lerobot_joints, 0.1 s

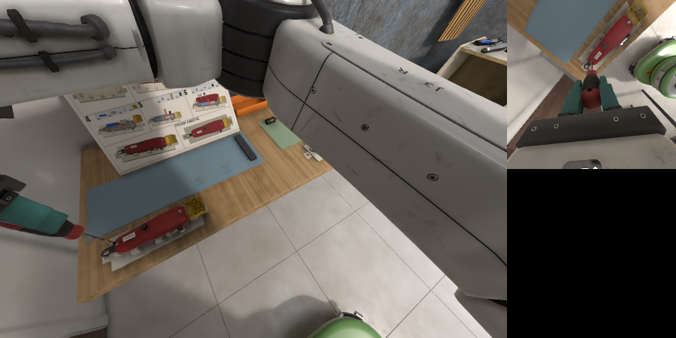R joints -3 96 -82 99 96 -98 -42, 726 396 1060, 3 -1 -100, -57 -82 -1, 31. Torso joints 393. Base. Head -28 54. Camera 506 161 1304, 51 -27 -81, -47 -88 0
{"j1.pos": -3.1, "j2.pos": 96.1, "j3.pos": -82.0, "j4.pos": 99.4, "j5.pos": 96.1, "j6.pos": -97.8, "j7.pos": -42.0, "grip.pos": 33, "t1.pos": 392.8, "forward.pos": 0.0, "left.pos": 0.0, "turn_left.pos": 0.0, "pan.pos": -28.0, "tilt.pos": 54.4}

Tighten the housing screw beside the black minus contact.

{"j1.pos": -3.8, "j2.pos": 97.2, "j3.pos": -83.0, "j4.pos": 97.6, "j5.pos": 97.7, "j6.pos": -97.6, "j7.pos": -13.5, "grip.pos": 23, "t1.pos": 392.6, "forward.pos": -0.1, "left.pos": 0.1, "turn_left.pos": 0.0, "pan.pos": -28.0, "tilt.pos": 54.4}
